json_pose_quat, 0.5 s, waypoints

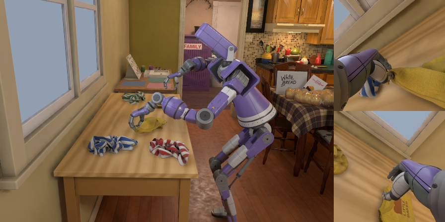R 446 -290 988, 17 2 -98, 98 -5 17, 48, tips 15 15 124, 21 78 126, 4 78 126, -13 79 122. L 659 224 863, 14 1 -99, -99 -9 -14, 1, tips 15 -42 122, 21 -58 125, 4 -57 125, -12 -53 122. Base. Camera 508 1755 1450, -2 -95 -30, -100 1 2
{"right": {"position": [0.446, -0.290, 0.988], "rotation": [0.051, 0.720, 0.688, 0.071], "gripper": 0.048, "thumb": [0.015, 0.015, 0.124], "index": [0.021, 0.078, 0.126], "middle": [0.004, 0.078, 0.126], "ring": [-0.013, 0.079, 0.122]}, "left": {"position": [0.659, 0.224, 0.863], "rotation": [0.052, -0.737, 0.672, -0.048], "gripper": 0.001, "thumb": [0.015, -0.042, 0.122], "index": [0.021, -0.058, 0.125], "middle": [0.004, -0.057, 0.125], "ring": [-0.012, -0.053, 0.122]}, "base": [0.000, 0.000, 0.000]}

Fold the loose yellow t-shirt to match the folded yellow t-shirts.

{"right": {"position": [0.445, -0.296, 0.952], "rotation": [-0.001, 0.778, 0.621, 0.091], "thumb": [0.015, 0.016, 0.124], "index": [0.021, 0.077, 0.126], "middle": [0.004, 0.079, 0.126], "ring": [-0.013, 0.080, 0.122]}, "left": {"gripper": 0.000, "thumb": [0.017, -0.052, 0.118], "index": [0.020, -0.049, 0.122], "middle": [0.004, -0.054, 0.123], "ring": [-0.013, -0.053, 0.122]}}
